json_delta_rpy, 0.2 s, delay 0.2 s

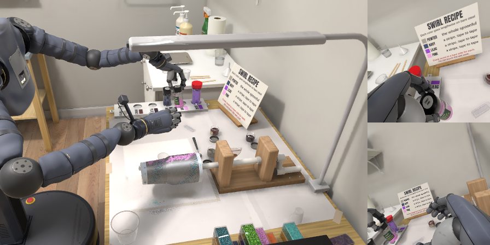R 606 -140 212, 27 87 -41, 95 -17 27, 61, tips 15 9 125, 21 85 125, 3 85 126, -13 86 121, -27 87 109. L 706 154 155, 14 -21 -97, -86 -51 -1, 34, tips 16 -21 124, 24 -70 125, 5 -71 126, -10 -43 56, -22 -42 51. Base. Camera 479 -1081 811, 17 81 -56, 98 -19 3

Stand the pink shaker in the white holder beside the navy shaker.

{"right": {"grip": 0.63}, "left": {"position": {"x": 15.7, "y": 37.1, "z": -11.9}, "rotation": {"roll": 2.6, "pitch": 2.9, "yaw": 8.6}, "grip": 0.20}}
